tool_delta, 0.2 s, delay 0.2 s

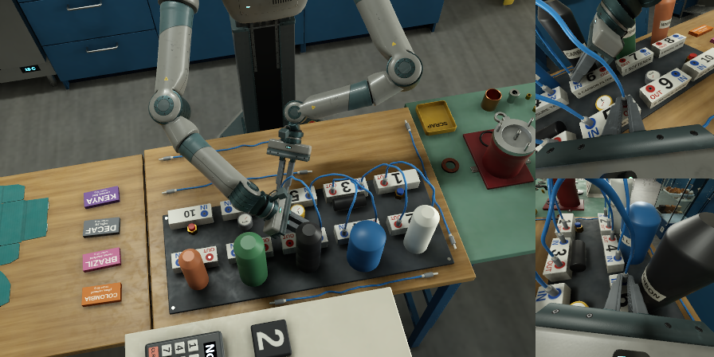R 69 1452 732, 75 64 -14, -18 0 -98, 12. L -29 1455 872, -20 64 -74, -97 0 26, 12. Base. Camera 2326, -4 84 54, 100 5 0

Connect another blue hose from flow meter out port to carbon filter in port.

R475498517501493501488 L480498513500494500489 B500500500
